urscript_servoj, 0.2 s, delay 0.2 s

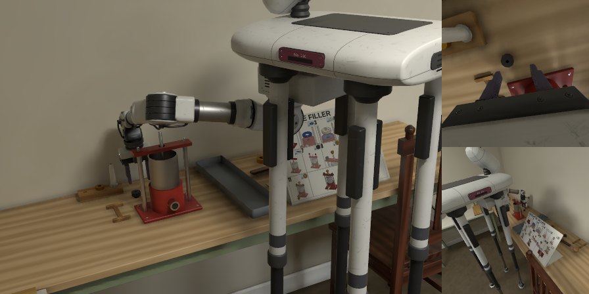R joints -66 103 113 92 75 68 0, 732 221 77, -3 -2 -100, -35 -94 2, 60. Torso joints 663. Base. Camera -790 1124 894, 70 -60 -38, -66 -75 -5
servoj([-1.1592, 1.7976, 1.9656, 1.6115, 1.3155, 1.1954, 0.0069])
rq_move(117)
set_torso([0.663])
set_base([0.000, 0.000, 0.0000])

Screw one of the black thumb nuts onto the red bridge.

servoj([-1.0740, 1.8697, 2.1321, 1.5484, 1.2107, 1.0440, 0.0506])
set_base([0.000, 0.000, 0.0001])
